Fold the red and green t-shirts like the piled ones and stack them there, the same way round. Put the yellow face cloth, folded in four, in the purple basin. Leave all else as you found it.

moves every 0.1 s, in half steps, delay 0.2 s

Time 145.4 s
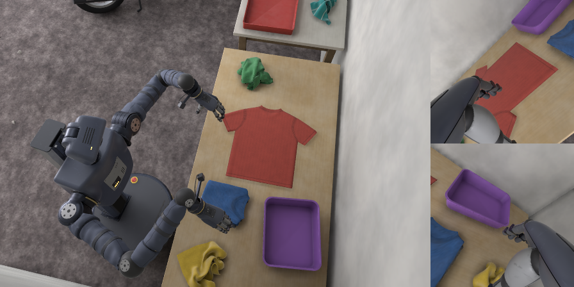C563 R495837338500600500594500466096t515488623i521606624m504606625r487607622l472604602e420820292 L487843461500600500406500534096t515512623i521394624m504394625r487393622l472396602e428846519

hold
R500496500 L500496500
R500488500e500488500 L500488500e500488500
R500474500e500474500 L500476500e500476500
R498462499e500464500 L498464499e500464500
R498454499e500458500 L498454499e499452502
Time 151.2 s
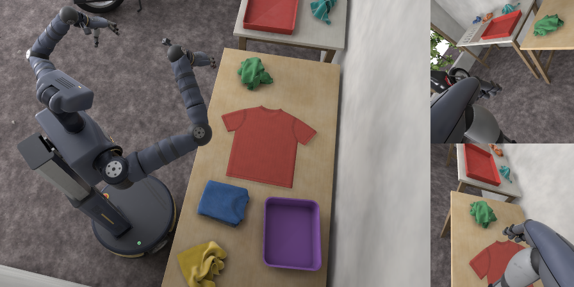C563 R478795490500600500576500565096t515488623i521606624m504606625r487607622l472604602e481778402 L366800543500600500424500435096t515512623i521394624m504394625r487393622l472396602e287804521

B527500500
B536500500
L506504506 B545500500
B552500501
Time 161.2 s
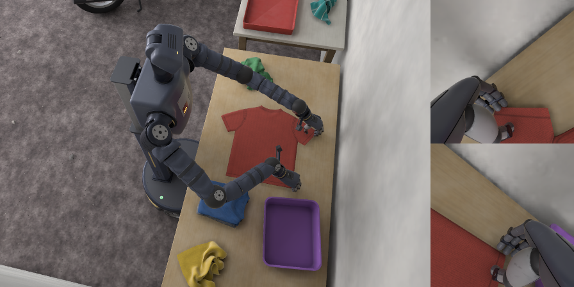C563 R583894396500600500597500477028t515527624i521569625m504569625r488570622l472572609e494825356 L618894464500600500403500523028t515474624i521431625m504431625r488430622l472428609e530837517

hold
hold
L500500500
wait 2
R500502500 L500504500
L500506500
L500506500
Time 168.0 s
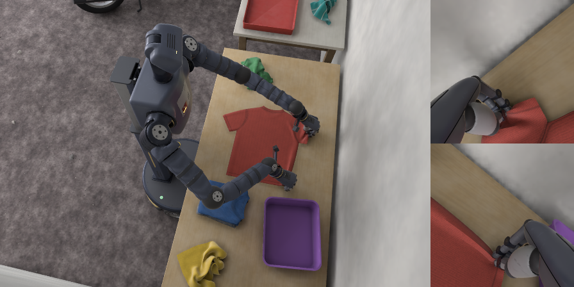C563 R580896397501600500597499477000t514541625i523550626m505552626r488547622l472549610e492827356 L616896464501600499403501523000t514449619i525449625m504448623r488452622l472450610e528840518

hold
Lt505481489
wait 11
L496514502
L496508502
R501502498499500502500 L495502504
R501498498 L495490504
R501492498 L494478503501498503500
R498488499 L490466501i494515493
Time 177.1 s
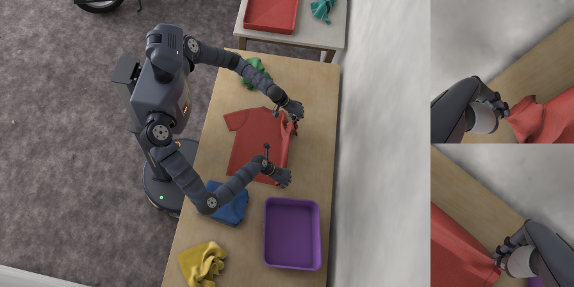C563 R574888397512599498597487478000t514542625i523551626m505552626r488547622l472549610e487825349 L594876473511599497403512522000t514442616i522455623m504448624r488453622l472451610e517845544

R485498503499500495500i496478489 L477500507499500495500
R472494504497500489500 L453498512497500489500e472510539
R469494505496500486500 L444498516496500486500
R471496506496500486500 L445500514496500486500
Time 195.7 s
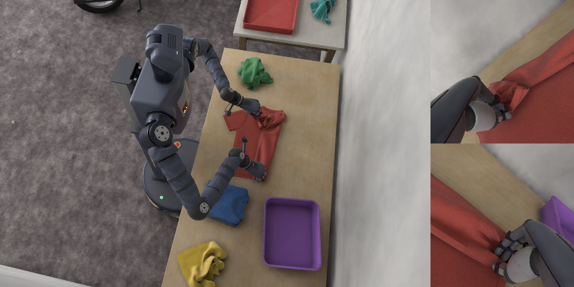C563 R544895409501600500597499477007t515535625i521558626m504556626r488553622l472556610e478831346 L548893488533594493408534521000t512452623i521456624m502451626r488454622l472451609e479849572

Rt500508499i500493499m500493499
R498504499t500504499i500492498m500493499
Rt501513496m501495497
Rt502527490i498486495m501492496
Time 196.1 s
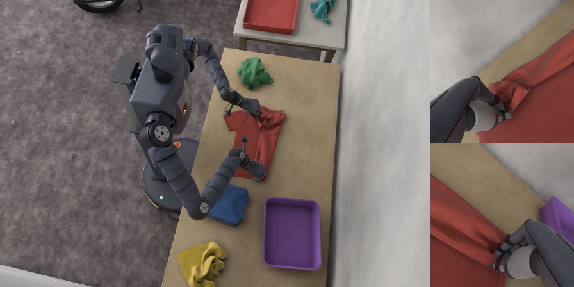C563 R544895409501600500597499477002t515536626i521554627m503552627r488547621l472550610e478831346 L548893488533594493408534521000t512452623i521456624m502451626r488454622l472451609e479849572

Rt504539482i497481491m501490494
Rt505540480i497479490m501488494
Rt505540480i498479490
hold
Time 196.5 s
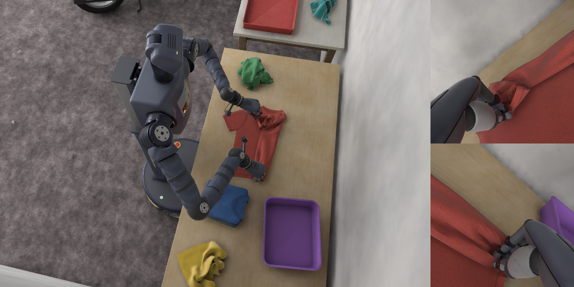C563 R544895409500600500597500477000t515538626i521552626m503551626r488547621l472549610e478831346 L548893488533594493408534521000t512452623i521456624m502451626r488454622l472451609e479849572

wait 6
R500504500
hold
hold
R499500497 L504494498
R502496497 L506486494501500503500
R503490495 L510480492500500504500
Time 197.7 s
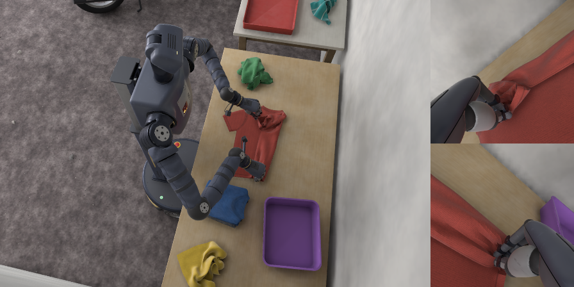C563 R544895409500600500597500477000t515542625i521552626m504550626r488547621l472549610e478831346 L548893488533594493408534521000t512452623i521456624m502451626r488454622l472451609e479849572

R506486494 L513474489501500505500
R508482495 L516468489500500507500
R510478494 L518464485502500508500
R511478493 L521466484502500508500
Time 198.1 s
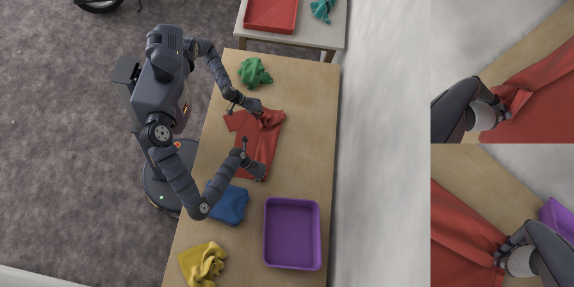C563 R545893408500600500597500477000t515542625i521552626m504550626r488547621l472549610e478830345 L549889486530595493407531521000t512452623i521456624m502451626r488454622l472451609e482849571

R514480492 L522468483502500508500
R517480491499498502500 L524468484501500505500
R518482492 L526470483501500505500e540496479
R522482490500500500500 L528472484501500505500
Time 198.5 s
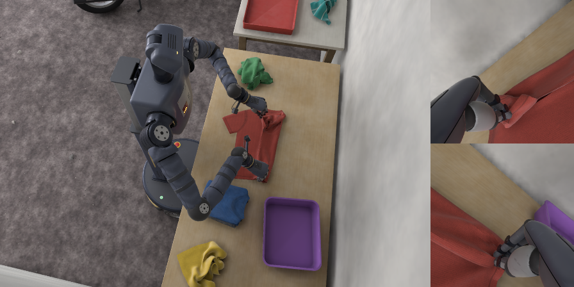C563 R547888406500600500597500477000t515542625i521552626m504550626r488547621l472549610e479828344 L553881483524597494406525521000t512452623i521456624m502451626r488454622l472451609e489850567

R524484491 L529472482501502505500
R522486490 L526476483501500505500
R521490492 L524478486500500504500
R516492493 L518484490501500503500
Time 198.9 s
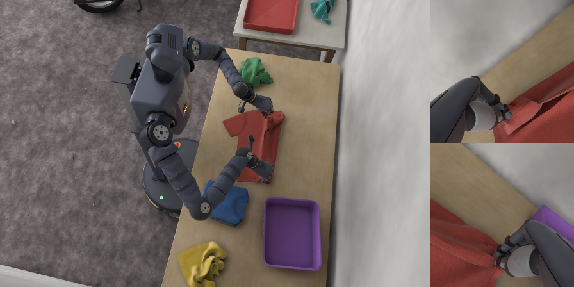C563 R552885404499600500597500478000t515542625i521552626m504550626r488547621l472549610e480826344 L559875479520598495405521522000t512452623i521456624m502452626r488454622l472451609e498849562

R512494495 L515490495501500503500
L506496497
hold
L498500499
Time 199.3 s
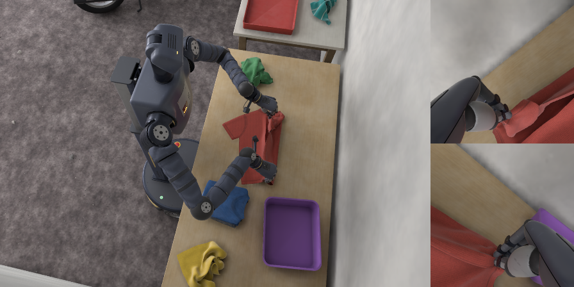C563 R555883403499600500597501478000t515542625i521552626m504550626r488547621l472549610e481825345 L563872477517598496404518522000t512452623i521456624m502452626r488454622l472451609e502849558

hold
hold
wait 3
R495502501
R490506506
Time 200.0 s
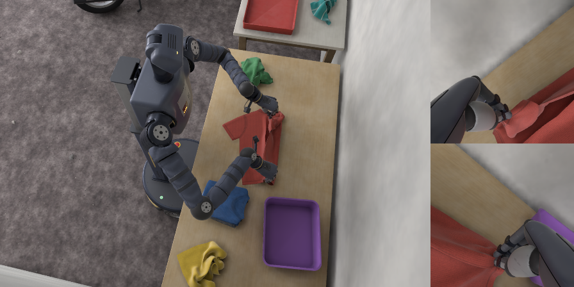C563 R556883403500600500597500478000t515542625i521552626m504550626r488547621l472549610e481825345 L564872477517598496404518522000t512452623i521456624m502452626r488454622l472451609e503849558

R482510510e498502499
R477514512e496504500
R471516513e493510500
R469520514e490514501
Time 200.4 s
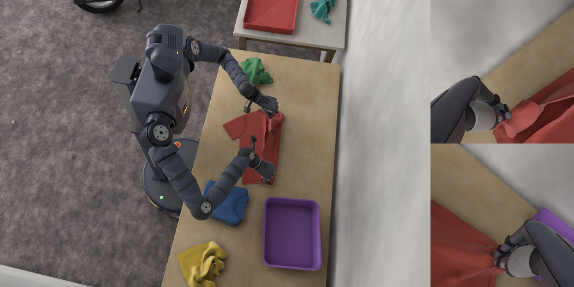C563 R553884404500600500597500478000t515542625i521552626m504550626r488547621l472549610e481825345 L564872477517598496404518522000t512452623i521456624m502452626r488454622l472451609e503849558

R469522514e490516501
R471524513e490514501
R475524511e492514502
R478520510e492512502
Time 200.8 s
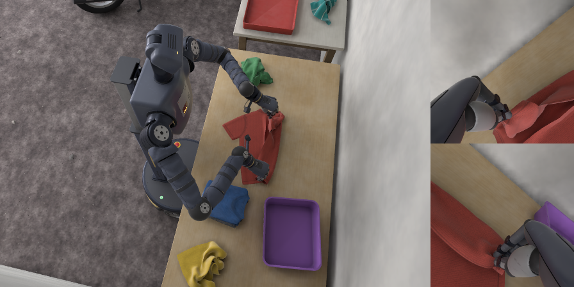C563 R547888407500600500597500478000t515542625i521552626m504550626r488547621l472549610e479828345 L564872477517598496404518522000t512452623i521456624m502452626r488454622l472451609e503849558

R483516506e492510502
R488512505e495506501
R492508502500500500500
R497504501
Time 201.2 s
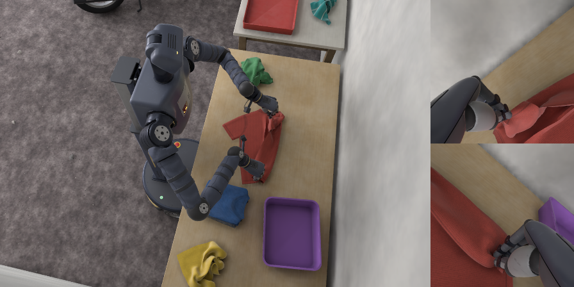C563 R542893409500600500597500478000t515542625i521552626m504550626r488547621l472549610e477830345 L564871477517598496404518522000t512452623i521456624m502452626r488454622l472451609e503849558

hold
hold
R499492497t505536481
R499484497t503524488i499488494m501497496r499506501l499505500
R499480497t501500497i500505499m500510499r500513501l498513501
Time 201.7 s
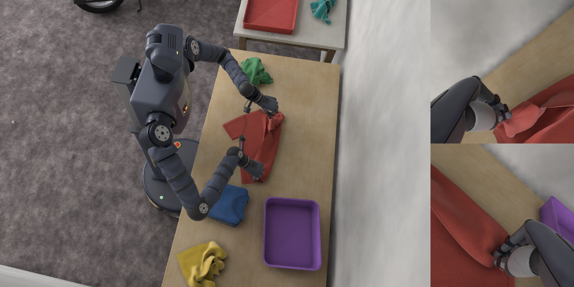C563 R542893409500600500597500478000t515542625i521552626m504550626r488547621l472549610e477831345 L564872477517598496404518522000t512452623i521456624m502452626r488454622l472451609e503849558

R497480498t500482500i500516500m500519500r499522501l500523500
R498480496t500478501i500516500m500516500r500516500
R498480496t500479501i500515499m500514500r501509499
R495480497t500492500i500506499m500505500r501506499l501504499
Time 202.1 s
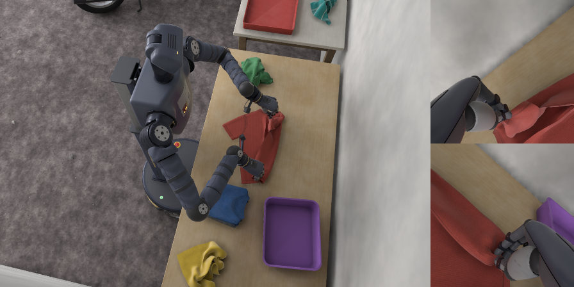C563 R541890409500600500597500478004t515540623i521558626m504560625r487559622l470562610e477829344 L564872477517598496404518522000t512452623i521456624m502452626r488454622l472451609e503849558

R495480497
R495480497t500501500
R493482496
R491482495
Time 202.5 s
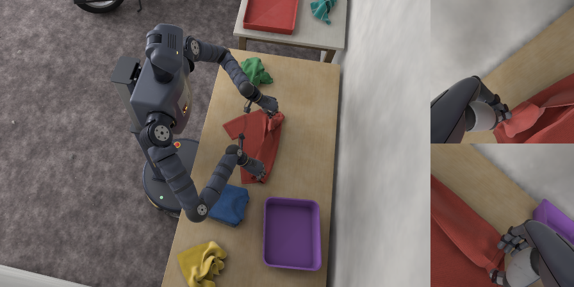C563 R540885408500600500597500478036t515521624i521572625m504572625r488571621l472573609e476828343 L564872477517598496404518522000t512452623i521456624m502452626r488454622l472451609e503849558

R490482497
R490482497
R490484497e500488493
R490484497e499486490
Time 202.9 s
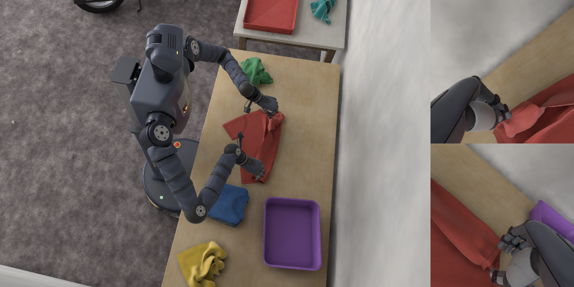C563 R539881407500600500597500478035t515522624i521572625m504572625r488572621l472573609e475826341 L564872477517598496404518522000t512452623i521456624m502452626r488454622l472451609e503849558

R489482496
R486484496500500500500
R488486497
R492490498
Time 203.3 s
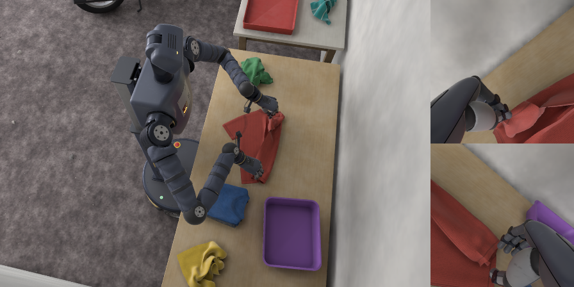C563 R537878406500600500597500478035t515522624i521572625m504572625r488572621l472573609e475823340 L564872477517598496404518522000t512452623i521456624m502452626r488454622l472451609e503849558

hold
hold
hold
L508494498
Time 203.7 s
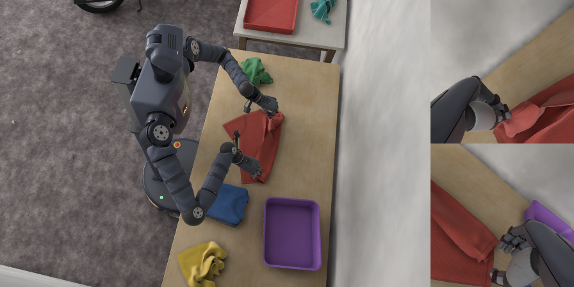C563 R535876406500600500597500477035t515522624i521572625m504572625r488572621l472573609e474823339 L564872477517598496404518522000t512452623i521456624m502452626r488454622l472451609e503849558

L517486494
L531478490501500503500
L540474487501500505500
L550474483501500505500
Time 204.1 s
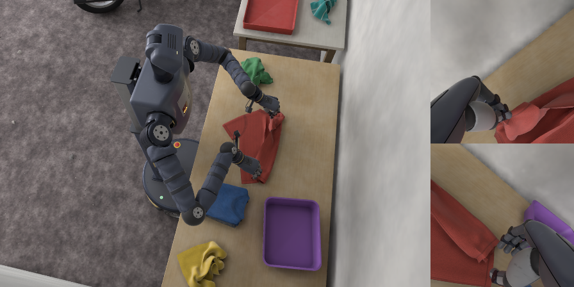C563 R535876406500600500597500478035t515522624i521572625m504572625r488572621l472573609e474823339 L566870476517598496404517522000t512452623i521456624m502452626r488454622l472451609e504849556

L554476483501500505500
L557480482500500507500
L556486484500500507500
L556492487501500505500
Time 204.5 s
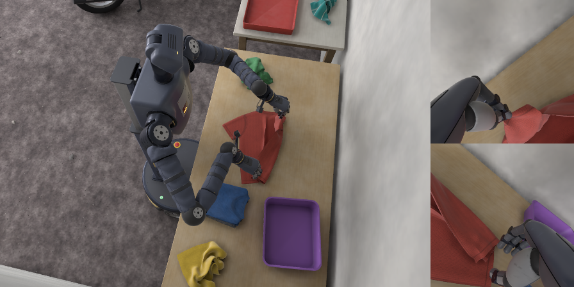C563 R535876406500600500597500478035t515522624i521572625m504572625r488572621l472573609e474823339 L577864472512599497403512522000t512452623i521456624m502452626r488454622l472451609e512846549

L556500487501500505500
L559510486501500505500
L558518488503500506500
L558526488503500506500e526482467
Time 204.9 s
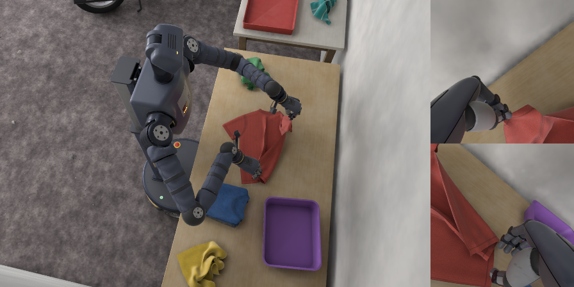C563 R535876406500600500597500478035t515522624i521572625m504572625r488572621l472573609e474823339 L589864469507600498403507523000t512452623i521456624m502452626r488454622l472451609e520843541

L556532487501500505500
L554534488500500504500
L550536490
L546538490500500500500
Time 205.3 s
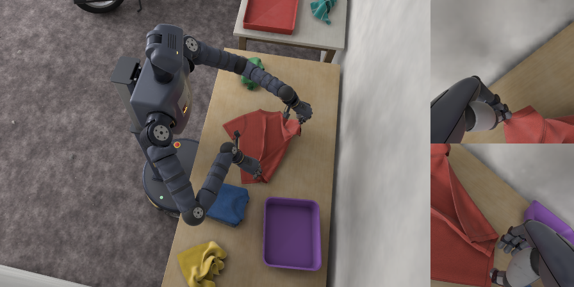C563 R535876406500600500597500478035t515522624i521572625m504572625r488572621l472573609e474823339 L600869466502600500403502523000t512452623i521456624m502452626r488454622l472451609e526840533

L542542492
L541544494
L537548496
L531546495
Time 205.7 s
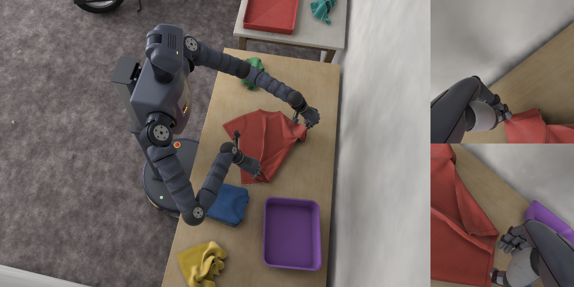C563 R535876406500600500597500478035t515522624i521572625m504572625r488572621l472573609e474823339 L612878464500600500403500523000t512452623i521456624m502452626r488454622l472451609e528838525

L525542496
L517532498
L512524500
L506512501
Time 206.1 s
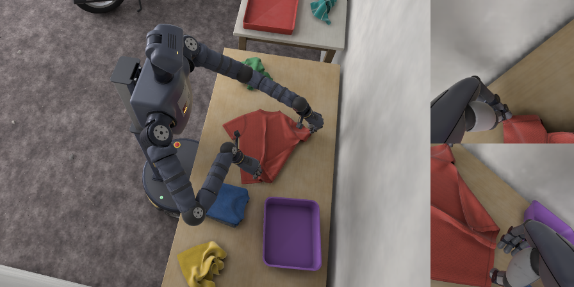C563 R535876406500600500597500478035t515522624i521572625m504572625r488572621l472573609e474823339 L618888463500600500403500523000t512452623i521456624m502452626r488454622l472451609e530837518

hold
hold
L500500500
hold
R502500501t500504500i500497500m500495500r500496500l500496500
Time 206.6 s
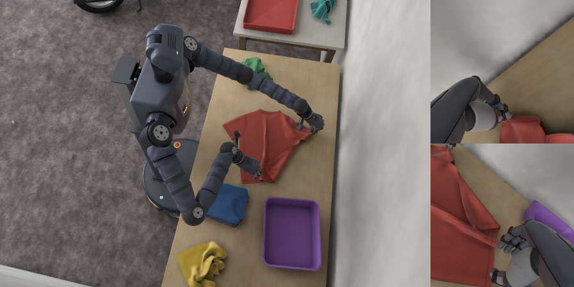C563 R535876406500600500597500478035t515522624i521572625m504572625r488572621l472573609e474823339 L619890463501600500403501523000t512452623i521456624m502452626r488454622l472451609e530837516

R509500505500506500500t500505500i500496500l500495500
R517500510500512500500t500505500i500496500m500495500r500496500l500495500
R528500516500518500500t500503500i500496500r500497500
R538502522500522500500t501506498m500498499
R545504526500526500500t500501500m500499500
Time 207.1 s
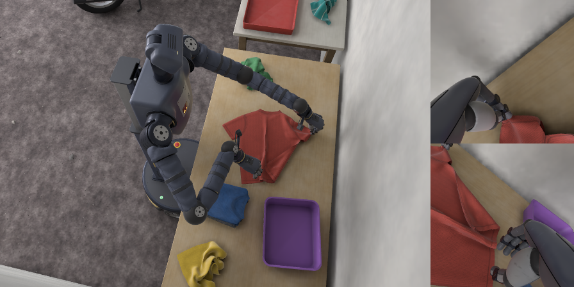C563 R536876407500600500596500473026t515526624i521568625m504567625r488568621l472569609e476824341 L619890463501600500403501523000t512452623i521456624m502452626r488454622l472451609e530837516

R547506527500530500500t500505499i500498500m500498500
R545508526498530499500t501510498i500495499m500497499
R541510524498526499500t500498501i500500501m500501500
R536512521500524500500i500501500e535510546
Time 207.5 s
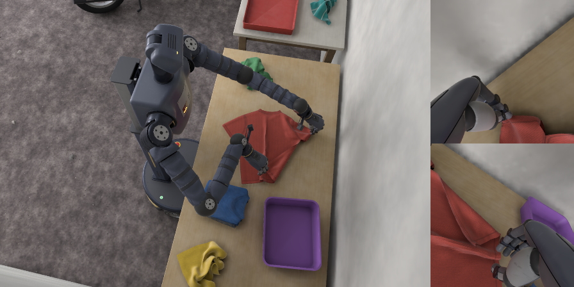C563 R546877412500600500589500455020t515530624i521565625m504565625r488566621l472568609e486829351 L619890463501600500403501523000t512452623i521456624m502452626r488454622l472451609e530837516

R531514518500522500500m500502501
R528516516499518497500i500501500
R524516514501516498500
R517518510500512500500
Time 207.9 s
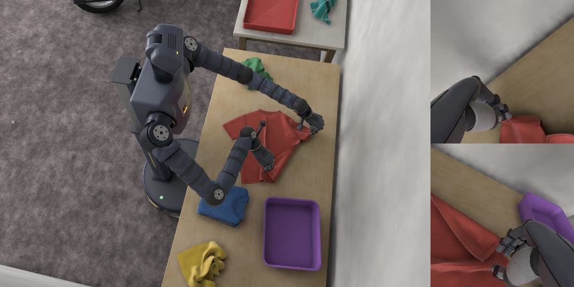C563 R554879416499600500579500439021t515529625i521565625m504565625r488566621l472568609e494832361 L619890463501600500403501523000t512452623i521456624m502452626r488454622l472451609e530837516

R514522508500510500500
R510530506500508500500
R509536505500508500500
R505538503500506500500
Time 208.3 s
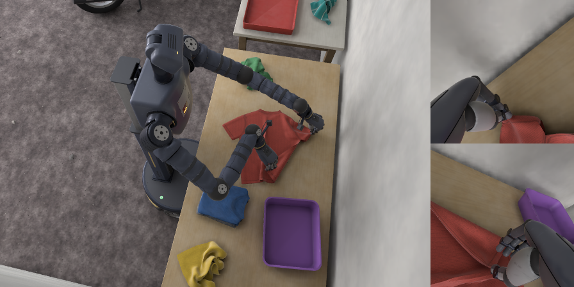C563 R558884419500600500573500432022t515528625i521565626m504565626r488566621l472568609e497834367 L619890463501600500403501523000t512452623i521456624m502452626r488454622l472451609e530837516

R502536504
R502530501498502499500
R500522500
R500510500501500498500e500498500
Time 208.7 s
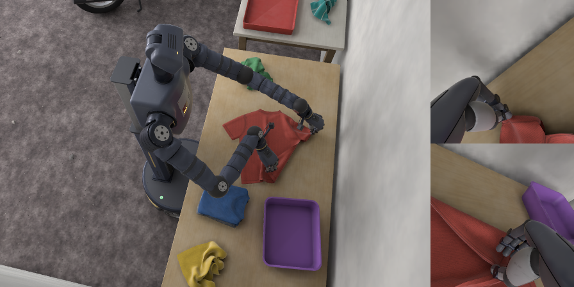C563 R560890420500600500570500429022t515528625i521565626m504565626r488566621l472568609e496838371 L619890463501600500403501523000t512452623i521456624m502452626r488454622l472451609e530837516

hold
hold
hold
hold
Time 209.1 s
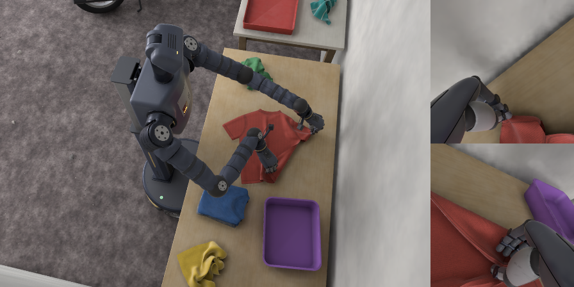C563 R560894420500600500570500428022t515528625i521565626m504565626r488566621l472568609e496838372 L619890463501600500403501523000t512452623i521456624m502452626r488454622l472451609e530837516

Rt500506500i500495500m500494500r500496500l500495500
hold
Rt500506500i500494500m500494500r500496500l500495500
Rt500506500i500494500m500494500r500496500l501495500
Rt500505500i500494500m500494500r500496500l500495500
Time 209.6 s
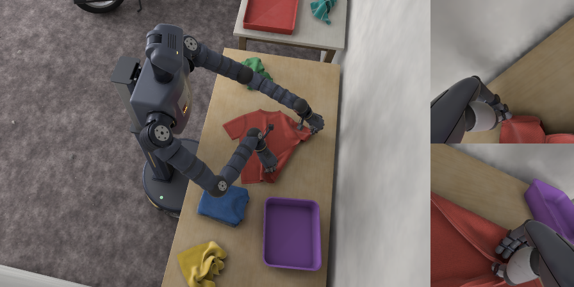C563 R560894420500600500570500428013t515533625i521561626m504560626r488563621l472563609e496838372 L619890463501600500403501523000t512452623i521456624m502452626r488454622l472451609e530837516

Rt500506500i500494500m500494500r500496500l500495500
Rt500506500i500494500m500494500r500496500l500495500
Rt500506499i500494499m500494499r500496500l500495500
Rt500507499i500492498m500494499r500496500l500495500
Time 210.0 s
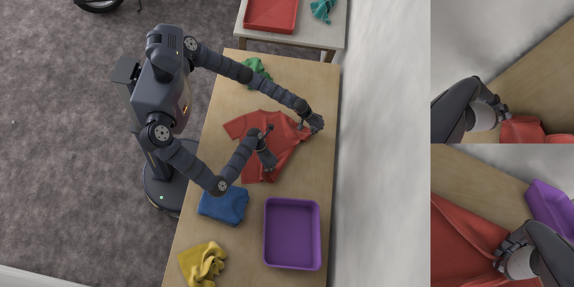C563 R560894420500600500570500428000t515539625i521555626m504554626r488558621l472558609e496838372 L619890463501600500403501523000t512452623i521456624m502452626r488454622l472451609e530837516

Rr500496500l500495500
Rt501516494i499490496m501496497r500492500l501495500
Rt503530487i498483493m501492496
Rt504539479i497477489m501489493
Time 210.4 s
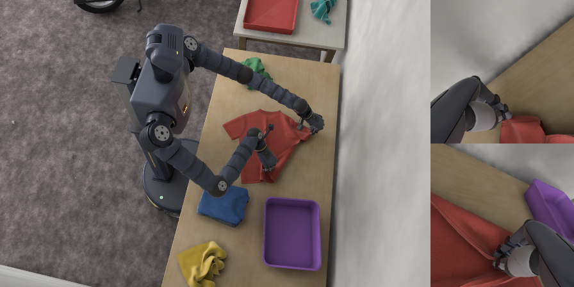C563 R560894420500600500570500428000t515539626i522552626m503550626r488553622l472551609e496838372 L619890463501600500403501523000t512452623i521456624m502452626r488454622l472451609e530837516

hold
Rm502489494
Rt505535481m503491495
hold
hold
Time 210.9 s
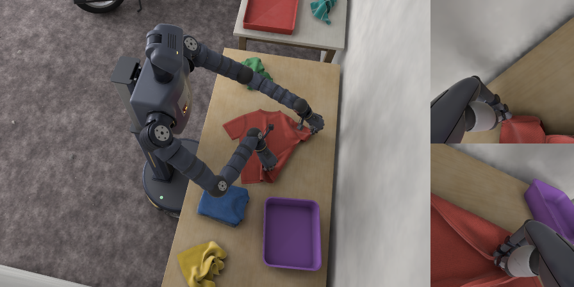C563 R560894420500600500570500428000t515543625i522553626m502548625r488547621l473549609e496838372 L619890463501600500403501523000t512452623i521456624m502452626r488454622l472451609e530837516

Rm501490495
hold
R501496498
R504486498500498500500 L500498500
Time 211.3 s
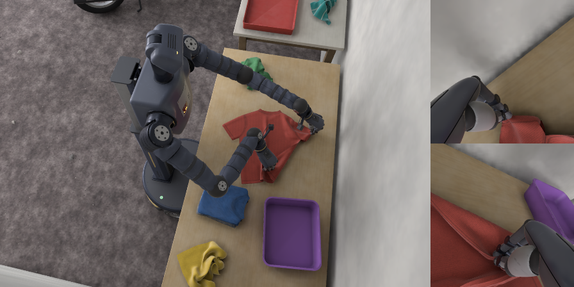C563 R560894420500600500570500428000t515543625i522553626m503549625r488547621l473549609e496838372 L619890463501600500403501523000t512452623i521456624m502452626r488454622l472451609e530837516

R509476493500494500500 L500494500
R513466489500490500500 L499492502499498502500
R518462485500486500500 L499494502
R524464484500482500500 L501494503
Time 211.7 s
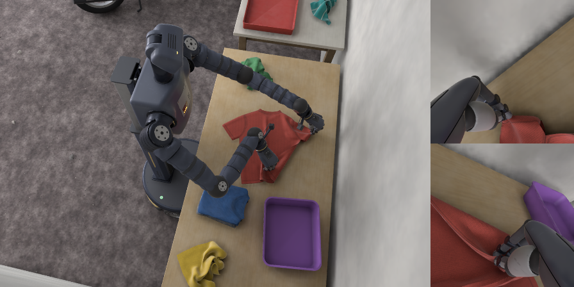C563 R561892419500600500570500429000t515543625i522553626m502548625r488547621l473549609e496837370 L619890463501600500403501523000t512452623i521456624m502452626r488454622l472451609e530837516

R532470482500478500500 L501494503
R538476478500472500500 L502496504500498500500
R544482477500470500500e504470474 L504498505500494500500
R547488475500468500500e504470477 L503498506500492500500
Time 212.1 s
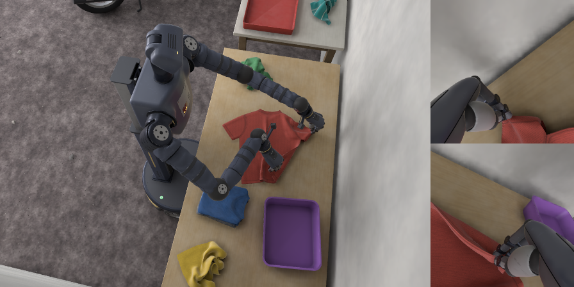C563 R566884415500600500580500440000t515543625i522552626m502548625r488547621l473549609e497832366 L619889464500600500402500522000t512452623i521456624m502452626r488454622l472451609e530836516

R552490475502468501500 L503498506500494500500
R554492476502470501500 L505500508500494500500
R552496479501472498500 L507500509502494501500
R551504481501476498500 L507500509500494500500
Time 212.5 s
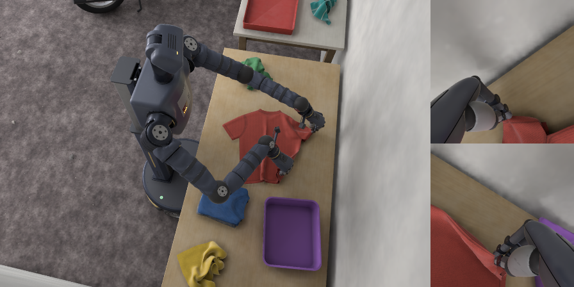C563 R576881410499600500592501460000t515544624i522552626m502548625r488547621l473549609e498826361 L620888465500600500402500517000t512452623i521456624m502452626r488454622l472451609e530836516

R551510481500480500500 L505500508500494500500
R551512484500480500500 L506504510500494500500
R551514484499482497500 L507504509500494500500
R550518483499484497500 L506504510500494500500
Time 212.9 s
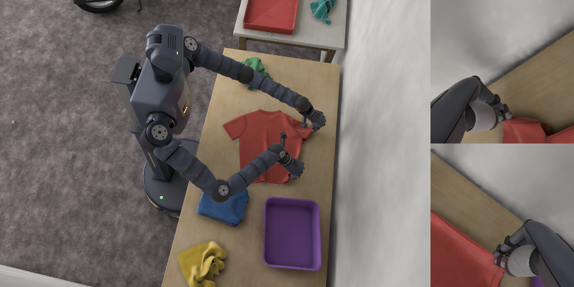C563 R588882405499600500597501478000t515544624i522552626m502548625r488547621l473549609e500823362 L621888467500600500401500513000t512452623i521456624m502452626r488454622l472451609e531836516

R548522486501486498500e519494530 L507502509500494500500
R547524488501488498500 L508506510500494500500
R542524488500490500500 L508508510501496498500
R537524489500492500500 L508508510501496498500
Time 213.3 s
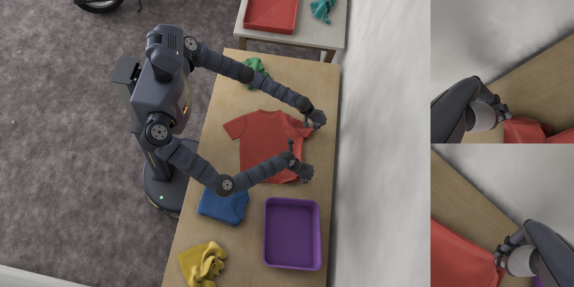C563 R599886402499600500600501490000t515544624i522552626m502548625r488547621l473549609e504823368 L623889469499600500400499508000t512452623i521456624m502452626r488454622l472451609e531835515

R528522491499494497500 L506506506500496500500
R519518495499496497500 L503504502
R512512495 L502502501
R505504499 L502500501
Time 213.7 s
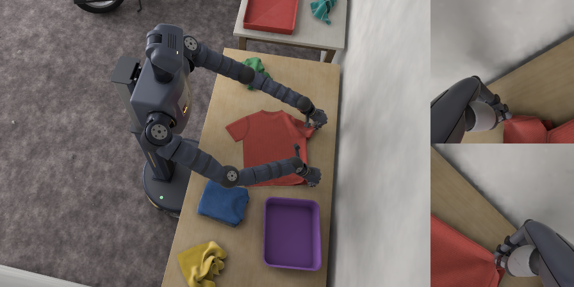C563 R606890400499600500600501497000t515544624i522552626m502548625r488547621l473549609e508823377 L625891470500600500400500506000t512452623i521456624m502452626r488454622l472451609e531834514

R502500501500500500500
hold
hold
R498496499 L496490500
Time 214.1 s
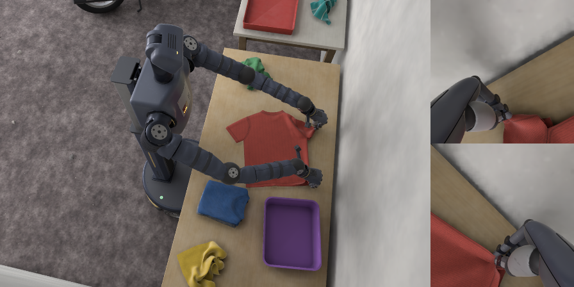C563 R608892399500600500600500498000t515544624i522552626m502548625r488547621l473549609e509823380 L625891471500600500400500505000t512452623i521456624m502452626r488454622l472451609e532834513

R497494498500498500500 L493480500
R494490499 L490470501500498500500
R493486500500498500500 L486462501
R491482499500496500500 L477456500500498500500
